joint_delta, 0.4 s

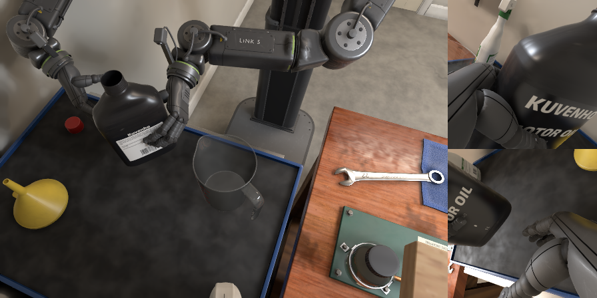R joints 71 52 -83 55 -38 69 -159, 579 -274 129, -36 89 -26, 79 14 -60, 81, tips 13 -10 103, 18 89 104, 3 90 105, -11 90 102, -24 88 86. L joints 61 -6 -79 71 -15 -76 160, 643 -152 169, 75 -57 -35, -61 -80 0, 51, tips 11 -3 105, 17 -66 105, 3 -67 105, -11 -67 102, -23 -67 92. Torso joints 861. Camera 875 108 642, -45 -19 -87, -37 93 -1

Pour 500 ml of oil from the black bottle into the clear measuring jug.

R501502500505499497502500 L551563593635551434324485t505468497i500515497m501508498r501505499l501504500
